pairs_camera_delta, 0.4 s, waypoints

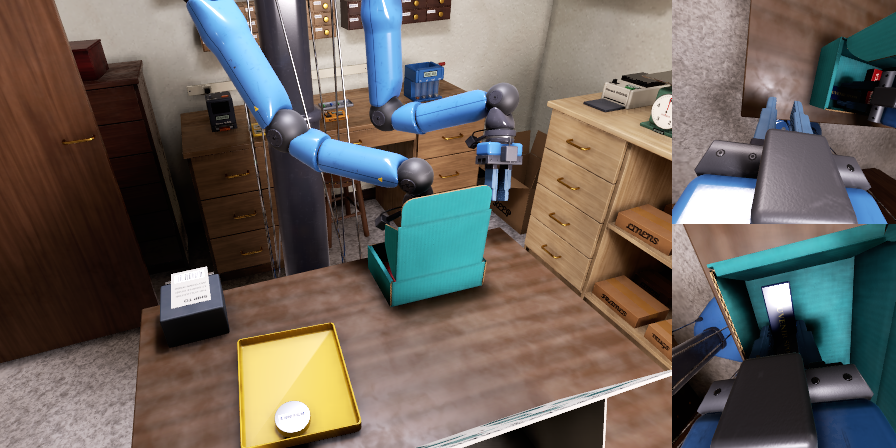R 215 77 1060, 24 78 57, 26 51 -82, 35. L 381 -67 1082, -2 100 9, -95 1 -31, 22. Base. Camera 1536, -5 -84 -54

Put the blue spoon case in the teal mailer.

R: position x=+0 y=+8 z=+6 grip=+14 | L: position x=+0 y=+0 z=+0 | base forward=+0 left=+0 turn_left=+0.0
